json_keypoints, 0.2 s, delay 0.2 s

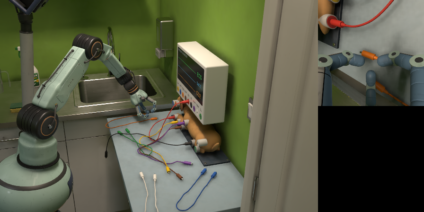R 505 351 39, 50 -18 -85, -80 28 -53, 24, tips 0 -20 133, 17 10 132, -18 10 132. Camera 130 -1302 887, 23 88 -43, 97 -25 -1
{"arm": {"points": [445.5, 372.6, 140.7, 522.9, 344.3, 50.6, 487.3, 356.9, 27.1], "thumb": [0.0, -20.3, 132.5], "index": [17.3, 10.3, 132.4], "middle": [-17.6, 9.9, 132.1]}}

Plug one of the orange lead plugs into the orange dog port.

{"arm": {"points": [455.9, 373.3, 108.2, 531.0, 345.2, 17.0, 501.2, 356.0, -3.1], "thumb": [0.0, -14.3, 132.5], "index": [13.3, 7.3, 132.4], "middle": [-13.6, 7.9, 132.1]}}
